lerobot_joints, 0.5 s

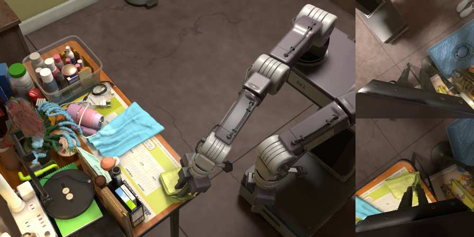R joints -11 78 35 -18 55 43, 653 -139 756, 27 -21 -94, 40 91 -9, 16. L joints -15 56 54 0 70 -36, 550 61 863, 0 0 -100, 77 64 0, 30. Torso joints 579. Camera 1012 257 1905, -38 -43 -82, -76 65 0
{"right_j1.pos": -11.2, "right_j2.pos": 77.9, "right_j3.pos": 35.4, "right_j4.pos": -18.4, "right_j5.pos": 54.6, "right_j6.pos": 42.8, "right_grip.pos": 15, "left_j1.pos": -14.5, "left_j2.pos": 55.8, "left_j3.pos": 53.7, "left_j4.pos": 0.0, "left_j5.pos": 70.3, "left_j6.pos": -35.5, "left_grip.pos": 28, "t1.pos": 578.5}

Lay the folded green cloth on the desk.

{"right_j1.pos": -9.8, "right_j2.pos": 74.0, "right_j3.pos": 38.4, "right_j4.pos": -15.7, "right_j5.pos": 55.1, "right_j6.pos": 40.2, "right_grip.pos": 24, "left_j1.pos": -14.5, "left_j2.pos": 55.7, "left_j3.pos": 53.8, "left_j4.pos": 0.0, "left_j5.pos": 70.3, "left_j6.pos": -35.5, "left_grip.pos": 28, "t1.pos": 578.6}
